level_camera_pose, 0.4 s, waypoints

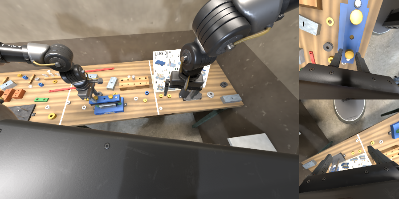R 133 398 245, 0 100 0, -99 0 12, 110. L -337 550 315, 0 100 0, 4 0 -100, 40. Base. Camera 695, 0 88 48, 100 0 0
R533599311500600500401500512110 L416638329500600500504500400040 B500500500

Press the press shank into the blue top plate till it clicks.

L419633332500600500505500400040
